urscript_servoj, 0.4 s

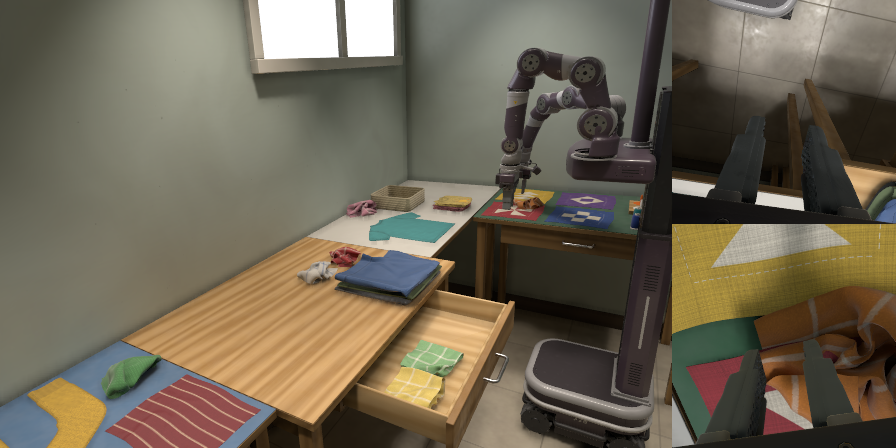R joints 43 74 15 62 1 25 -133, 422 -522 847, 6 -5 -100, -100 0 -6, 31. L joints -1 16 48 112 3 4 -1, 318 183 981, 0 0 -100, -2 100 0, 31. Torso joints 857. Base. Camera -40 1835 1485, 53 -78 -32, -84 -54 -7
servoj([0.7458, 1.2920, 0.2658, 1.0764, 0.0092, 0.4326, -2.3264]) # right
rq_move(170) # right
servoj([-0.0162, 0.2772, 0.8319, 1.9597, 0.0525, 0.0676, -0.0166]) # left
rq_move(171) # left
set_torso([0.857])
set_base([0.000, 0.000, 0.0000])

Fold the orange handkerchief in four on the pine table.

servoj([0.7392, 1.5574, -0.1173, 1.1034, 0.0050, 0.5929, -2.3214]) # right
servoj([-0.0148, 0.2626, 0.8227, 1.9726, 0.0448, 0.0790, -0.0104]) # left
set_torso([0.852])
